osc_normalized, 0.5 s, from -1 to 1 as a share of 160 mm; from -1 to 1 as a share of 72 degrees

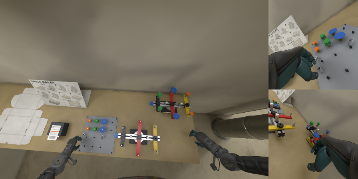R 156 -427 1053, 1 0 -100, 93 38 1, 38, tips 15 20 124, 24 73 126, 6 74 125, -10 40 66. L 163 456 916, 0 1 -100, -100 -3 0, 27, tips 15 -26 124, 24 -67 125, 6 -68 126, -10 -40 66. Base. Camera 219 -3 1836, 40 -2 -92, -5 -100 0

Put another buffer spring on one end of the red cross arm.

[0.000, 0.000, 0.000, 0.000, 0.000, 0.000, 0.21, 0.000, 0.000, 0.000, 0.000, 0.000, 0.000, 0.000, 0.000, 0.000, 0.000, 0.000, 0.000, 0.023, -0.060, -0.176, 0.000, 0.007, 0.000, 0.44, 0.000, 0.000, 0.000, 0.000, 0.000, 0.000, 0.000, 0.000, 0.000, 0.000, 0.000, 0.000, 0.000, 0.000, 0.000]
